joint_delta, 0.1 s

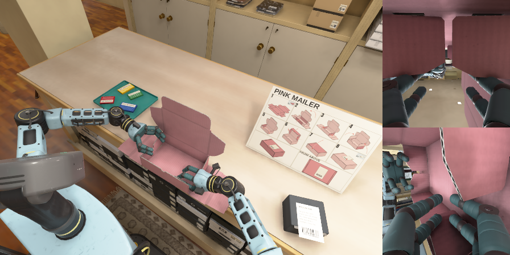R joints 88 67 -99 118 -40 44 -70, 404 -73 940, -4 87 -50, 2 -50 -87, 10, tips 18 -13 131, 19 13 131, -19 13 131, -19 -15 131. L joints 89 71 -101 111 -12 45 -3, 437 95 989, 4 -97 -23, 100 4 0, 64, tips 18 41 131, 19 -39 131, -19 -41 131, -19 41 131. Torso joints 617. Base. Camera 78 -310 1701, 55 36 -75, 56 -83 2

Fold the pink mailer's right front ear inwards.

R520541530490534549500527t500482500i500518501m500519501r500479499 L484496501493514501476503t501501500i500498500m500500500r500500500 B500500500
